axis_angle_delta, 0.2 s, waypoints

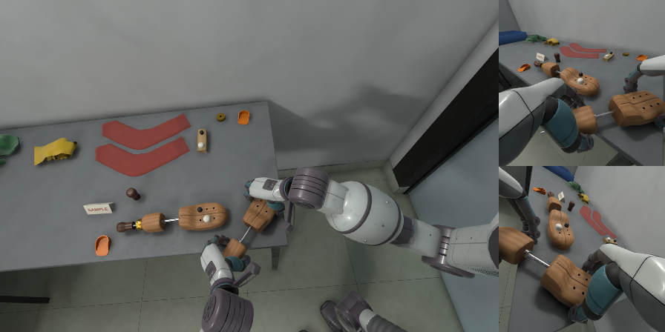R 509 -77 28, 0 0 -100, 97 26 0, 77, tips 21 7 153, 29 105 154, 5 104 154. L 465 95 27, 7 -47 -88, -97 -24 6, 59, tips 22 -16 153, 34 -97 155, 10 -94 154. Base. Camera 282 110 813, 41 -27 -87, -67 -74 -8

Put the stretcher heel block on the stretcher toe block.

right position: 0.0 0.0 -0.1; rotation: 0.96 0.25 0.14 0.1; gripper: 6.2; thumb: 0.2 3.2 -0.3; index: 0.1 -1.9 -0.2; middle: 0.1 -1.3 -0.2
left position: 0.0 0.0 -0.1; rotation: -0.28 0.89 -0.36 0.1; gripper: 7.3; thumb: -0.1 0.4 0.0; index: 0.0 -0.5 0.0; middle: -0.1 -1.5 0.0
base: 0.0 0.0 0.0
